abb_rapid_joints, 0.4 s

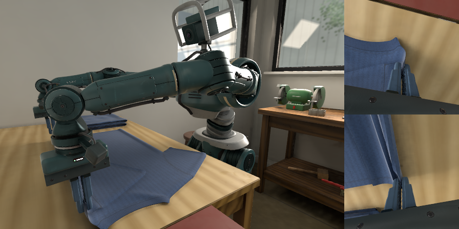R joints 94 28 -116 32 -67 85 -90, 614 -373 848, -7 0 -100, 100 1 -7, 4. L joints 97 26 -117 48 -68 82 -71, 605 274 845, -7 0 -100, 100 2 -7, 5. Torso joints 307. Base. Camera 668 672 1101, -56 -81 -19, -82 57 1
T_ROB_R: MoveAbsJ [94.4,28.1,-116.5,31.6,-66.6,85.2,-90.1], vmax, fine, tool0;
T_ROB_R: g_MoveTo 4.5;
T_ROB_L: MoveAbsJ [97.5,26.0,-116.5,48.3,-67.9,81.7,-70.5], vmax, fine, tool0;
T_ROB_L: g_MoveTo 4.6;
Set_torso [306.6];
Set_base [0.0,0.0,0.0];

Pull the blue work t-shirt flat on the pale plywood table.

T_ROB_R: MoveAbsJ [89.8,23.1,-115.6,21.1,-66.1,85.0,-94.8], vmax, fine, tool0;
T_ROB_R: g_MoveTo 6.4;
T_ROB_L: MoveAbsJ [94.4,24.3,-116.3,44.3,-68.5,79.6,-72.3], vmax, fine, tool0;
T_ROB_L: g_MoveTo 6.3;
Set_base [-0.1,0.0,0.0];
